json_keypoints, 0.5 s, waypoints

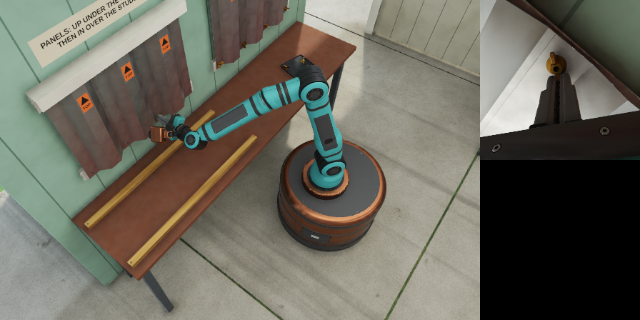R 811 -358 961, 48 -88 0, 54 29 -79, 3. Base. Camera 905 884 2289, -21 -54 -82, -92 40 -3
{"arm": {"points": [754.5, -252.7, 960.4, 805.4, -361.6, 969.6, 817.6, -355.0, 951.8]}, "base": [0.0, 0.0, 0.000]}

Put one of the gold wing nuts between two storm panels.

{"arm": {"points": [752.9, -256.4, 963.9, 802.3, -366.1, 970.1, 816.9, -358.3, 958.8]}, "base": [0.0, 0.1, 0.000]}
